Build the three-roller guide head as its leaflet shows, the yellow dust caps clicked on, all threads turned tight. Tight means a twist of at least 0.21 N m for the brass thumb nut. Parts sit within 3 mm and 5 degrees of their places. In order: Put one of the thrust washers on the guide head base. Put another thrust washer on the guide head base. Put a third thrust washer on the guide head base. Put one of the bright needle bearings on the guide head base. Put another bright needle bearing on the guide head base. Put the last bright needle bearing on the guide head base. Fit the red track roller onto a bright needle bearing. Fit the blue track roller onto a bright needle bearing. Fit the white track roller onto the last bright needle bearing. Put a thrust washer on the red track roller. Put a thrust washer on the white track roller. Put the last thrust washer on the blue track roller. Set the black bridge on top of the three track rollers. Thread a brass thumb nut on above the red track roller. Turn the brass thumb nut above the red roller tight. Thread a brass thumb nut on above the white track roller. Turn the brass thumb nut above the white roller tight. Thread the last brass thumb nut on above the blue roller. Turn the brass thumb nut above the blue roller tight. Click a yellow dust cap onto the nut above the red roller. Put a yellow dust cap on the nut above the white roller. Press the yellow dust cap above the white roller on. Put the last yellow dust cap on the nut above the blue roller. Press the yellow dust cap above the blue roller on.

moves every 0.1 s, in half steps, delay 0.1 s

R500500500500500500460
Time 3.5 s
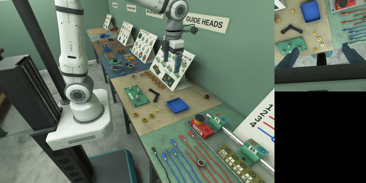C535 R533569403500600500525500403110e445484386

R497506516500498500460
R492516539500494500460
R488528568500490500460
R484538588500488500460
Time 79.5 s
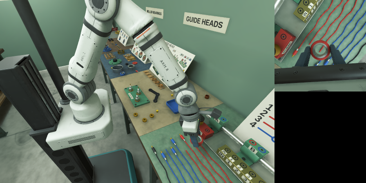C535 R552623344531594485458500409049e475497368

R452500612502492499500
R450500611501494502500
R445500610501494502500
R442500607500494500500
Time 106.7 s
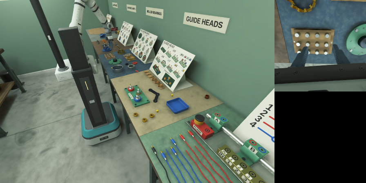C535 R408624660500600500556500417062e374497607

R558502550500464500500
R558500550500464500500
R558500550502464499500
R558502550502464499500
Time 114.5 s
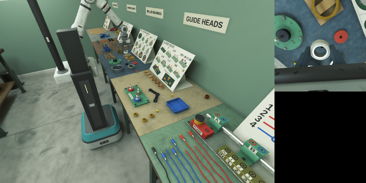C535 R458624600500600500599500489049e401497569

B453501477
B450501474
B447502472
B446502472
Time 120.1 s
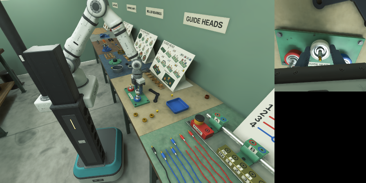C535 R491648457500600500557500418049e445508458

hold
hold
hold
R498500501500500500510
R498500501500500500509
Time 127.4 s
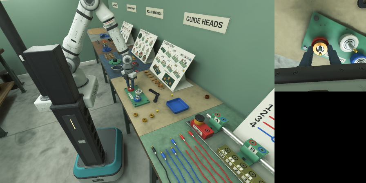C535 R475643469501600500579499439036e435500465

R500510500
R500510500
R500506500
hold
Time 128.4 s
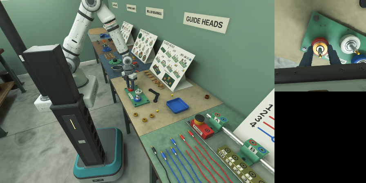C535 R475645469501600500579499439043e437501465

hold
R500496500
R500476500
R500452500
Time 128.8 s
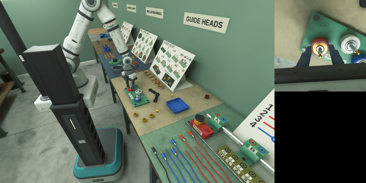C535 R475644469501600500579499439045e435500465

R500430500
R506420504
R533432516500498500500
R561452530
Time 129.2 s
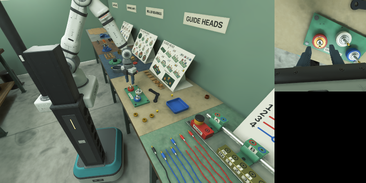C535 R476629470501600500579499439045e424493464

R583474539
R592488544501498502500
R596498545
R597500547500498500500
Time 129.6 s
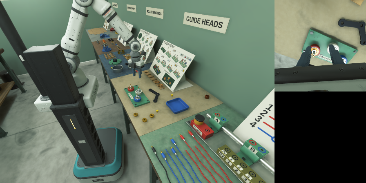C535 R494624478500600500580500440045e432498468

R596502545
R594502546499498498500
R594508546
R591518542
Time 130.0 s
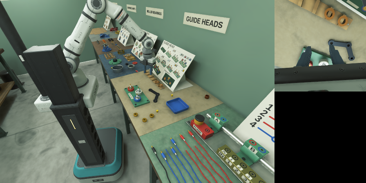C535 R514624488500600499581500441045e445509473

R576540535502498499500
R553558526
R530570513499498498500
R512574504499498498500
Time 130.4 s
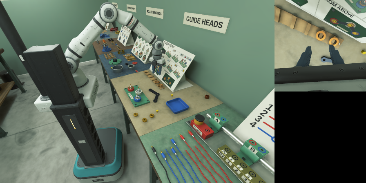C535 R528634495500600500581500442045e456522478

R503564501
R500548500
R498524501
R500508500
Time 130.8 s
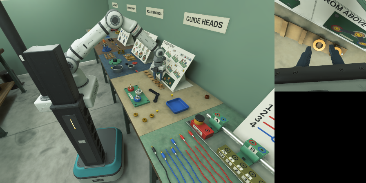C535 R529646495500600499582500443045e460527479

R499500498
hold
hold
hold
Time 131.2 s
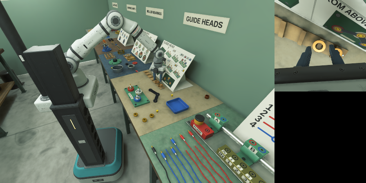C535 R529646495501600500582499443045e460527478

R499508503
R497518503
R496522501
R498518501
hold
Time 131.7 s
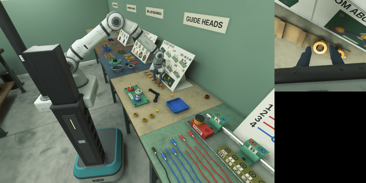C535 R529650496500600500582499443045e461529479

hold
R500500500500500500480
hold
hold
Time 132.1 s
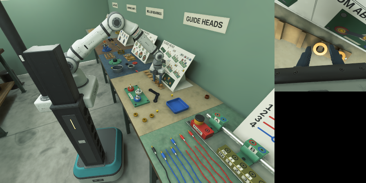C535 R529651496500600500582499443040e461530479

hold
hold
hold
R500476500
R500450500
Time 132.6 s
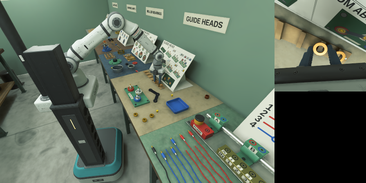C535 R529650496500600500582499443036e461529479

R500426500500502500500
R495416498500504500500
R485416488500506500500
R471426472500506500500
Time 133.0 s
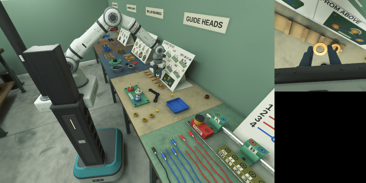C535 R528634495501600500581499441036e454519477

R451446451501506502500
R436464438501506502500
R429482430500506500500
R426494426500506500500
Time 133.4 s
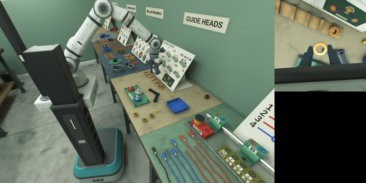C535 R517624484501600500578500437036e443507470

R423500425499506503500
R424502427499506503500
R426506428500506500500
R429514431500506500500
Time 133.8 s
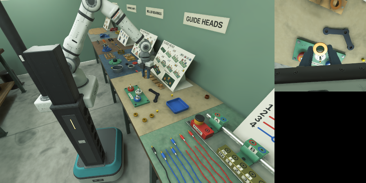C535 R501624468500600500575500434036e434499462

R445534445498506501500
R462552463498506501500
R481560481
R494558494500504500500
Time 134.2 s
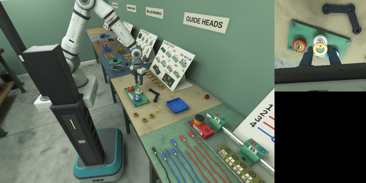C535 R490633458501600500572499431036e435500458

R500550500
R503538501
R500520500
R500506500
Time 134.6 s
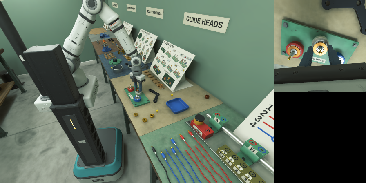C535 R490643457501600500571499430036e441504458

hold
hold
R500504500
R500508500
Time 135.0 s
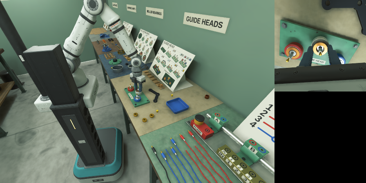C535 R490643457501600500571499430036e442505458

R501510502
R503508501
hold
hold
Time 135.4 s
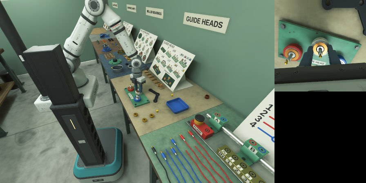C535 R490645457500600500571499430036e443506458

R500500500500500500510
R500500500500500500509
hold
hold
R500496500
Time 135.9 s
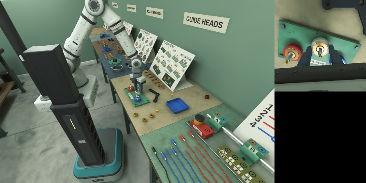C535 R490645457500600500571499430045e443506458

R500476500
R500450500
R501428502500498500500
R508420506500496500500
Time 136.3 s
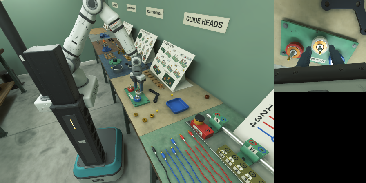C535 R490638457501600500571499430045e436500458

R534432518500494500500
R562452533500494500500
R584476547500492500500
R592490552501492502500
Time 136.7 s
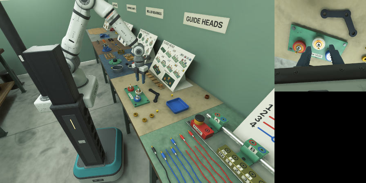C535 R500624462501600500574499433045e435500461

R594498552500494500500
R594502552500494500500
R592508552500492500500
R590518551499492498500
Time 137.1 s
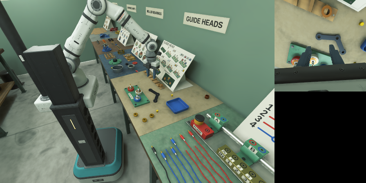C535 R520624474500600500578500437045e448510467

R576538541499494498500
R555558531502494499500
R531572517502494499500
R513574506
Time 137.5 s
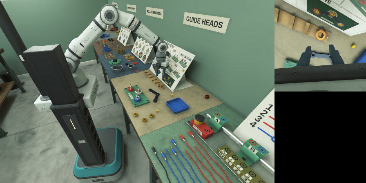C535 R534633482500600500581500441045e459524471

R503564501499496498500
R500548500
R500528500
hold
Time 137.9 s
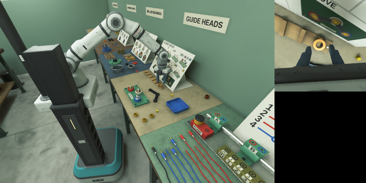C535 R535646483500600499582500443045e463530472

hold
hold
R498508501
R496518501
